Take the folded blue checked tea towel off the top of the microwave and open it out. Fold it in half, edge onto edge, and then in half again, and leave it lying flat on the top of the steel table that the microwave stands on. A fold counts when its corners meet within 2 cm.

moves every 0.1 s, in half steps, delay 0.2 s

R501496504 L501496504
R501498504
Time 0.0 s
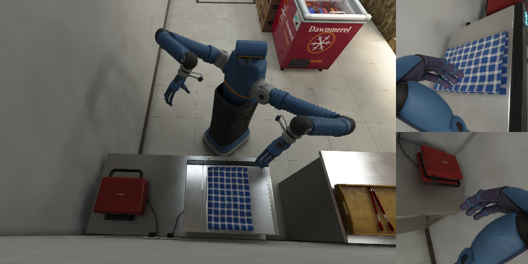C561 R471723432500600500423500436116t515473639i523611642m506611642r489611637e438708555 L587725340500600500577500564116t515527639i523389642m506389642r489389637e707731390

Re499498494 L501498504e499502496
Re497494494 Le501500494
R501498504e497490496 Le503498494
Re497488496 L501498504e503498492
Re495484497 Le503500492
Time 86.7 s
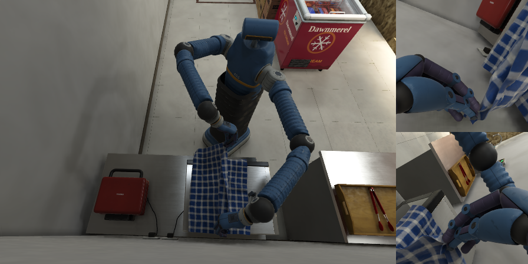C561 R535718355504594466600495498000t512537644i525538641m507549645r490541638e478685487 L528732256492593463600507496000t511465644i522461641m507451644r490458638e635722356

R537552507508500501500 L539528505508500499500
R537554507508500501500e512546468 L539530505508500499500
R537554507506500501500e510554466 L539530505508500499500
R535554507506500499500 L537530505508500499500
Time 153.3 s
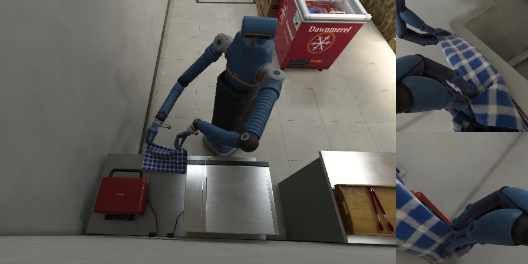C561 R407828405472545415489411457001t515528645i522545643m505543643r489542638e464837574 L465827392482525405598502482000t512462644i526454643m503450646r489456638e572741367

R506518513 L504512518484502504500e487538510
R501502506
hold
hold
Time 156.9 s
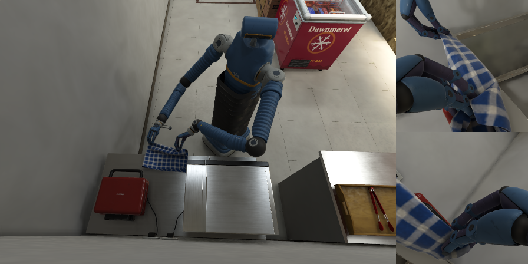C561 R408834408472538412491408463001t516528645i522545643m505543643r489542638e468842577 L465832394483552416598502481000t512462644i526454643m503450646r489456638e583747363

L504504516463500507500e453520523
L504504514467500507500e459524522
L503502508480500505500e476516513
hold
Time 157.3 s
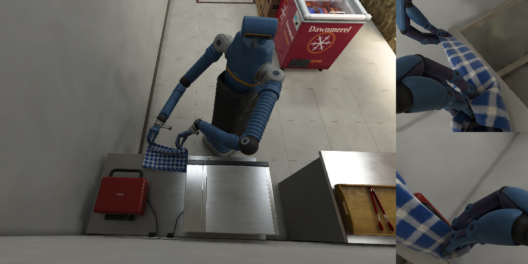C561 R408834408472538412491408463001t515528645i522545643m505543643r489542638e468841577 L466833396481527406598503481000t512462644i526454643m503450646r489456638e574751367

hold
hold
L506498501t506468493i493516491r500502499
L508500501t505482498i496506495m503508494r500493500
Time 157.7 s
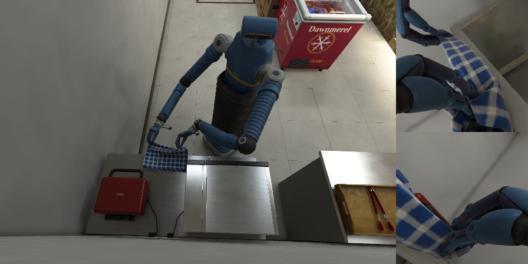C561 R408834408472538412491408463001t516528645i522545643m505543643r489542638e468841577 L466833396480521404598503480000t512462644i526454643m503450646r489456638e571753369

L510500501t503510501i497486499m502490496r500479501
L512500500t503530500i497478499m503473499r500475500
L512500500t503536499i497475499m501479497r500474499
L510500501t501527498i498479500m501482498r500485498
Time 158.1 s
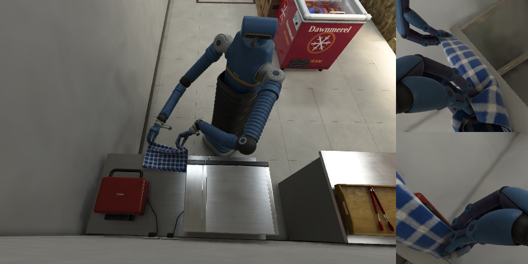C561 R408834408472538412491408463001t515528645i522545643m505543643r489542638e468841577 L467833397480521404598503480004t513464644i525446642m505444644r489443639e572753368

L508500501t500509499i499490500m500495498
Rt502533495 L508500501
L510500499t500499500
L510500499t500497501i500501500m500501500r500502500
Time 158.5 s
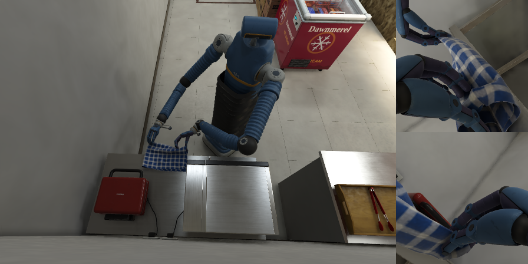C561 R408834408472538412491408463001t515528645i522545643m505543643r489542638e468841577 L469834397480521404598503480057t515495643i522422642m506423642r489423637e573754368

L510500501t500493501i500504499m500502499r500505500
L510500503t500492501i500505499m500503499
L514500502t500495501i500503500
L521498503i500502500m500503500r500503500e504496497
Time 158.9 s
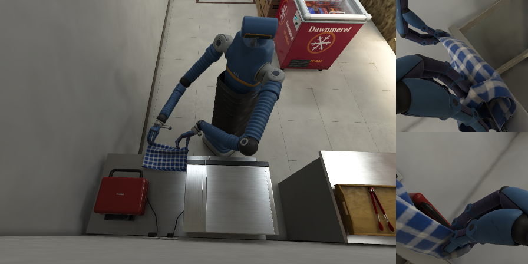C561 R408834408472538412491408463001t516528645i522545643m505543643r489542638e468841577 L470835396480521404598503480053t515492644i523424642m506424642r489425637e574754367

L529496504i500501501r500503500
L533494508t499506499i500498501m500499501r500496500
L534494514t500507499i500496501m500497501r500493500e525524493
L533490522e533538491
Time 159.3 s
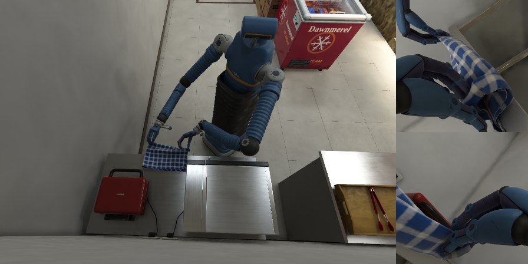C561 R408834408472538412491408463001t516528645i522545643m505543643r489542638e468842577 L475835397480521404598503480044t515487645i523428642m506427641r489430637e576754366

L531486532t500503499m500498500
L524482541
L513478553
L508476555
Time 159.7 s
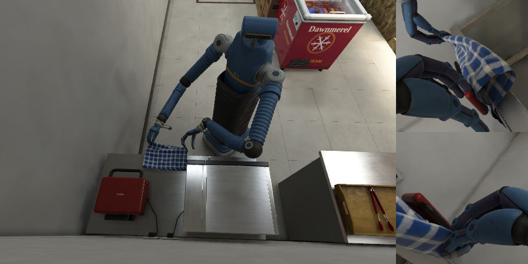C561 R408834408472538412491408463001t516528645i522545643m505543643r489542638e468841577 L482833402480522404598503480055t515494644i523424643m506424642r489423637e582759365

L505478550e470506514
L503484538e473502512
L503490522
hold
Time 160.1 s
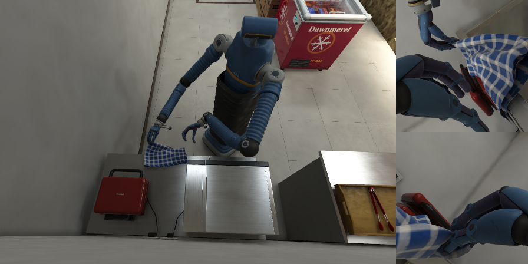C561 R408834408472538412491408463001t516528645i522545643m505543643r489542638e468841577 L483829413480522404598503480055t515494644i523424643m506424642r489423637e577760367

hold
hold
hold
Ri495481490
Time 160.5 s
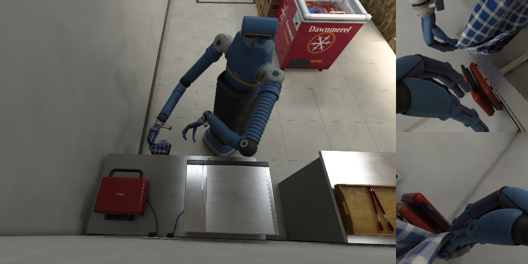C561 R408834408472538412491408463001t515528645i522545643m505543643r489542638e468842577 L483829414480521404598503481055t515494644i523424643m506424642r489423637e575760368

hold
hold
Rt502534495
hold
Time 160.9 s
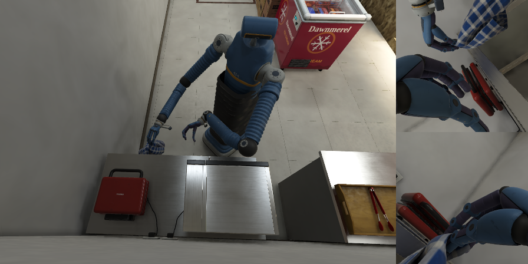C561 R408834408472538412491408463001t515527645i525544643m505543643r489542638e468841577 L483829414480521404598503480055t515494644i523424643m506424642r489423637e575760368

hold
Rt502535495
hold
hold
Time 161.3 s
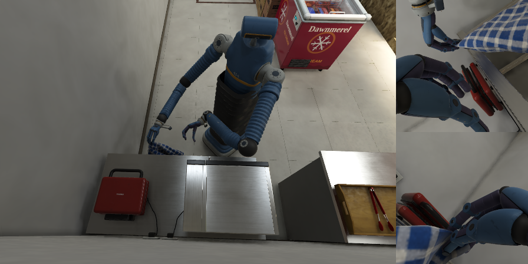C561 R408834408472538412491408463001t515527644i525543643m505543643r489542638e468842577 L483829414480521404598503480055t515494644i523424643m506424642r489423637e575760368

hold
hold
hold
hold
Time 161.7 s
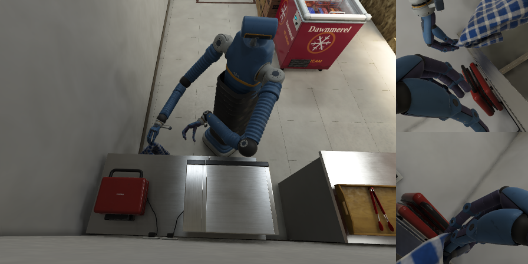C561 R408834408472538412491408463001t515527644i525543642m505543643r489542638e468842577 L483829414480521404598503480055t515494644i523424643m506424642r489423637e575760368

hold
hold
hold
hold
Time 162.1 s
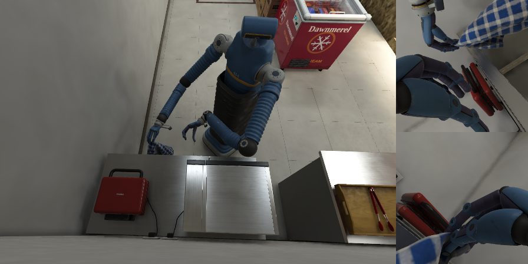C561 R408834408472538412491408463001t515527644i525543642m505543643r489542638e468842577 L483829414480521404598503480055t515494644i523424643m506424642r489423637e575760368

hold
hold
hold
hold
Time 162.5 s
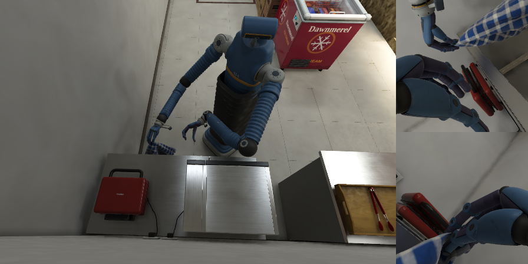C561 R408834408472538412491408463001t515527644i525543642m505543643r489542638e468842577 L483829414480521404598503480055t515494644i523424643m506424642r489423637e575760368

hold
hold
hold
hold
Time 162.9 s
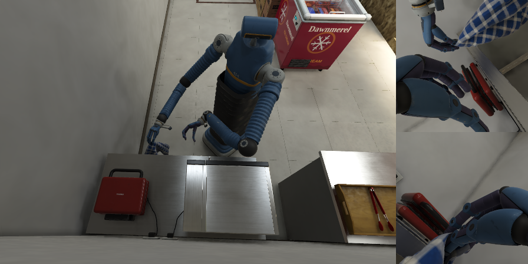C561 R408834408472538412491408463001t515527644i525543642m505543643r489542638e468842577 L483829414480521404598503480055t515494644i523424643m506424642r489423637e575760368

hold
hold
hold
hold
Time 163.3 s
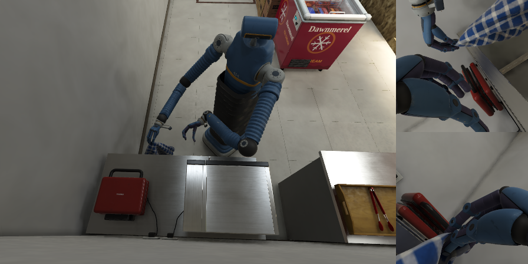C561 R408834408472538412491408463001t515527644i525543642m505543643r489542638e468842577 L483829414480521404598503480055t515494644i523424643m506424642r489423637e575760368

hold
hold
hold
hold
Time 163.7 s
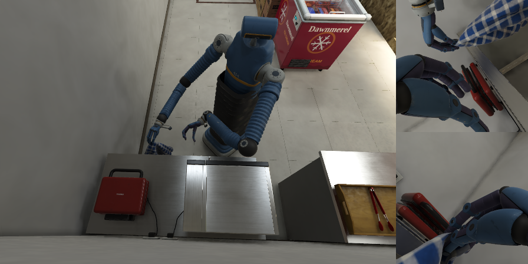C561 R408834408472538412491408463001t515527644i525543642m505543643r489542638e468842577 L483829414480521404598503480055t515494644i523424643m506424642r489423637e575760368

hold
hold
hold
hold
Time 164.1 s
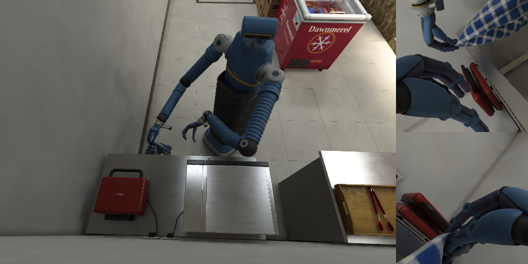C561 R408834408472538412491408463001t515527644i525543642m505543643r489542638e468842577 L483829414480521404598503480055t515494644i523424643m506424642r489423637e575760368

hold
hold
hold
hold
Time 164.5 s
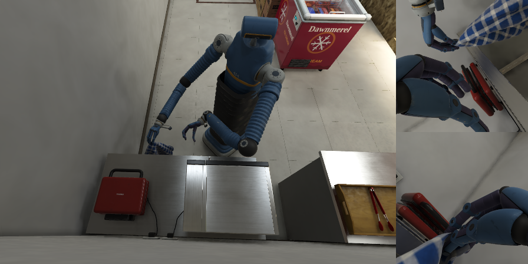C561 R408834408472538412491408463001t515527644i525543642m505543643r489542638e468842577 L483829414480521404598503480055t515494644i523424643m506424642r489423637e575760368

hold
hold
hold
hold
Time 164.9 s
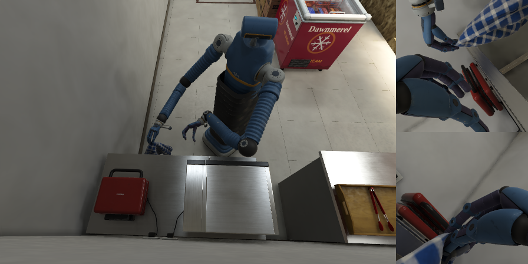C561 R408834408472538412491408463001t515527644i525543642m505543643r489542638e468842577 L483829414480521404598503480055t515494644i523424643m506424642r489423637e575760368

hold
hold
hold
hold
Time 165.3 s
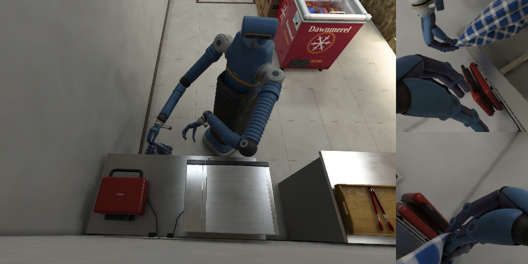C561 R408834408472538412491408463001t515527644i525543642m505543643r489542638e468842577 L483829414480521404598503480055t515494644i523424643m506424642r489423637e575760368

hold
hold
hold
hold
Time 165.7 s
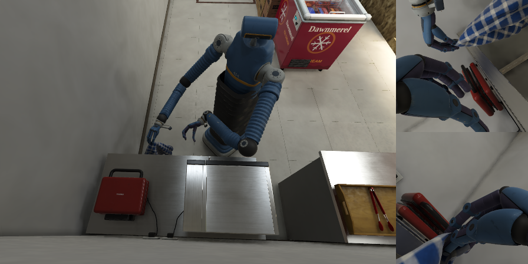C561 R408834408472538412491408463001t515527644i525543642m505543643r489542638e468842577 L483829414480521404598503480055t515494644i523424643m506424642r489423637e575760368

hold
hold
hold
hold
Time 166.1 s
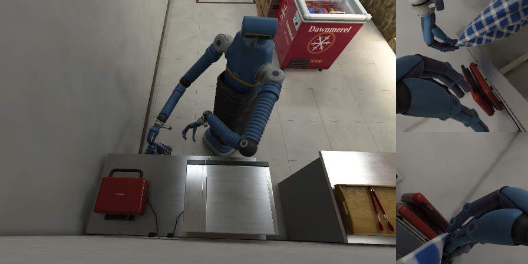C561 R408834408472538412491408463001t515527644i525543642m505543643r489542638e468842577 L483829414480521404598503480055t515494644i523424643m506424642r489423637e575760368

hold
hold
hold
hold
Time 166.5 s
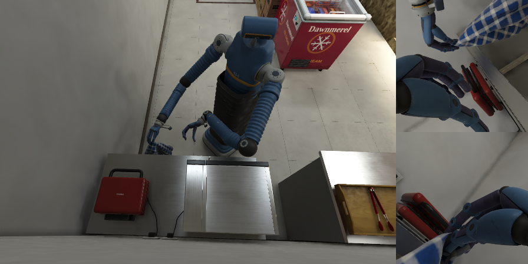C561 R408834408472538412491408463001t515527644i525543642m505543643r489542638e468842577 L483829414480521404598503480055t515494644i523424643m506424642r489423637e575760368

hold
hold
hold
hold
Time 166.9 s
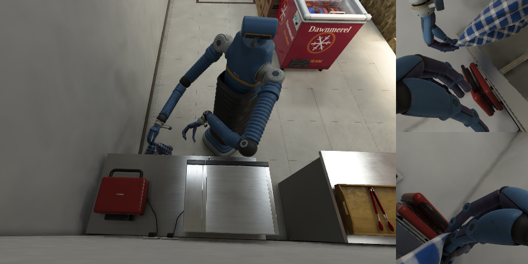C561 R408834408472538412491408463001t515527644i525543642m505543643r489542638e468842577 L483829414480521404598503480055t515494644i523424643m506424642r489423637e575760368

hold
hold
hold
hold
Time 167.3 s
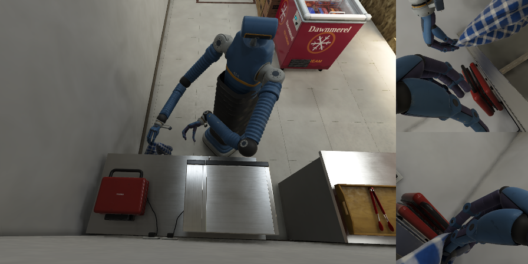C561 R408834408472538412491408463001t515527644i525543642m505543643r489542638e468842577 L483829414480521404598503480055t515494644i523424643m506424642r489423637e575760368

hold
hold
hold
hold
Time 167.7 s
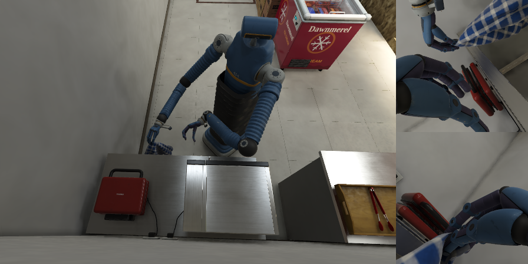C561 R408834408472538412491408463001t515527644i525543642m505543643r489542638e468842577 L483829414480521404598503480055t515494644i523424643m506424642r489423637e575760368

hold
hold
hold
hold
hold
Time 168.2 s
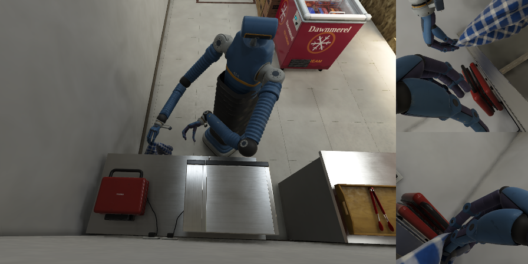C561 R408834408472538412491408463001t515527644i525543642m505543643r489542638e468842577 L483829414480521404598503480055t515494644i523424643m506424642r489423637e575760368

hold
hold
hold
R509482519506498497500
R515466538513498494500
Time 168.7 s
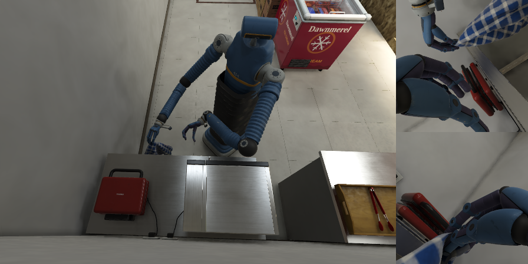C561 R408834408472538412491408463001t515527644i525543642m505543643r489542638e468842577 L483829414480521404598503480055t515494644i523424643m506424642r489423637e575760368

R519448554519498493500
R522440558523500491500
R521428552523502493500e455454553 L502496502
R523418539524502495500e456454534
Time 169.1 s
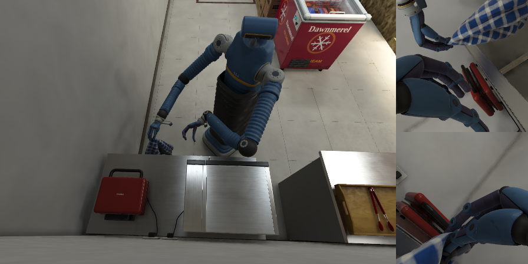C561 R410829415474546415488411455001t515527644i525543642m505543643r489542638e464838586 L483829414480521404598503480055t515494644i523424643m506424642r489423637e575760368

R522410525524504499500
R520408515522506501500
R519406507521508503500
R518404502519508504500
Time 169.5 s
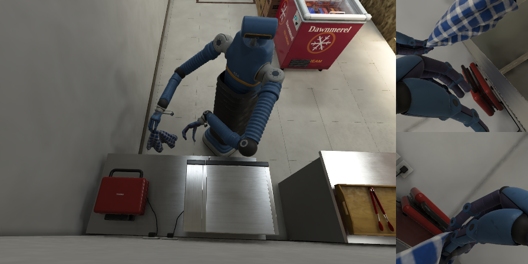C561 R415813425474561425484421441001t515527644i525543642m505543643r489542638e455829594 L483829415480521404598503480055t515494644i523424643m506424642r489423637e575760368

R518404500519508504500
R518406500521508505500
R518406500521508505500e457442453
R518404498521508505500e459440447
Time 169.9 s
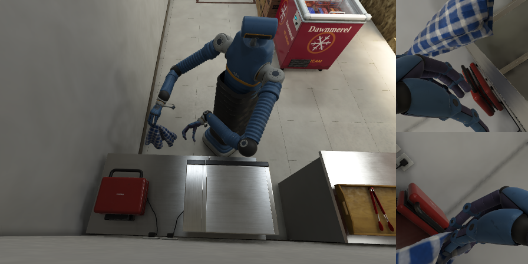C561 R417794426468571437482430431001t515528644i525543642m505543643r489542638e447819589 L483829415480521404598503480055t515494644i523424643m506424642r489423637e575760368

R520404495521506505500e460434441
R517406492523506507500e459428435
R515406488525508507500e462422428
R516406486525506507500i492482491e465418424
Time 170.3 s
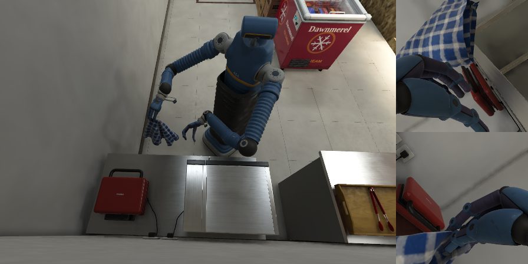C561 R420778427463577449480439423001t515528644i525543642m505543643r490542638e437806579 L483829415480521404598503480055t515494644i523424643m506424642r489423637e575760368

R516404484525506509500e471412421
R514408482527506508500e475410421
R515406480527506508500e481406420
R516408482528504510500
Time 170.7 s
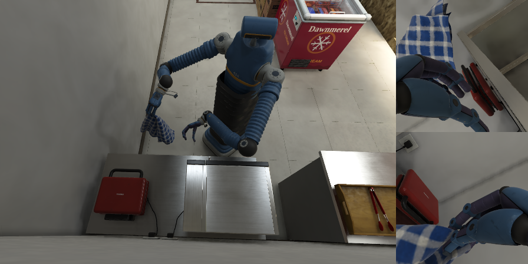C561 R422757424455583468479455413001t515528644i525543643m505543643r490542638e430788564 L483829415480521404598503480055t515494644i523424643m506424642r489423637e575760368

R514408482527504508500e484378442
R514414482525506509500e484358458
R510426486521504507500e489374477
R509444491515502504500e496402484
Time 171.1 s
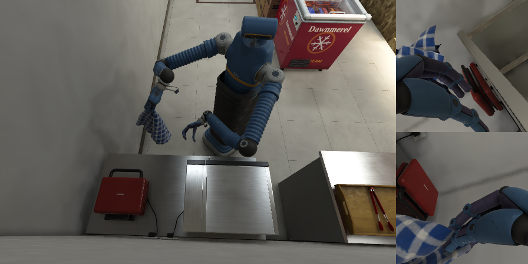C561 R424740421450585484478470407001t515528644i525543643m505543643r490542638e426765548 L483829414480521404598503480055t515494644i523424643m506424642r489423637e575760368

R506468497508502503500e499446492
hold
R500496502
hold
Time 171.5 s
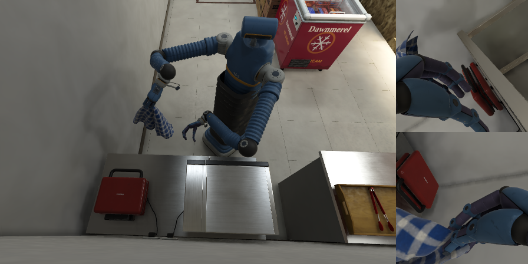C561 R426726419445584499476483404000t515528644i525543643m505543644r490542638e424743545 L484829414480521404598503480055t515494644i523424643m506424642r489423637e575761368

hold
hold
hold
hold
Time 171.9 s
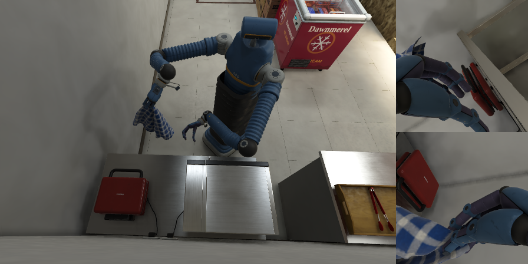C561 R426726419445584499476483404000t515528644i525543643m505543644r490542638e424742545 L483829414480521404598503480055t515494644i523424643m506424642r489423637e575761368

hold
hold
hold
hold
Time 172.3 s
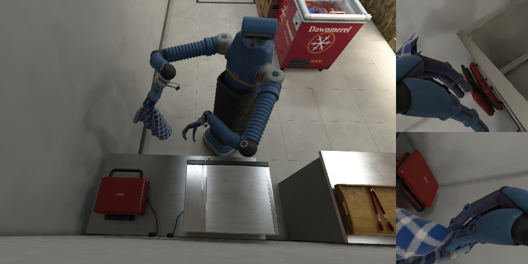C561 R426726419445584499477483404000t515528644i525543643m505543644r490542638e424743545 L483829414480521404598503480055t515494644i523424643m506424642r489423637e575761368

hold
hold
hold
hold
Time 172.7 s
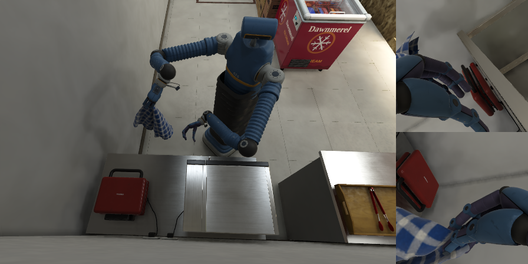C561 R426726419445584499477483404000t515528644i525543643m505543644r490542638e424743545 L483829414480521404598503480055t515494644i523424643m506424642r489423637e575761368

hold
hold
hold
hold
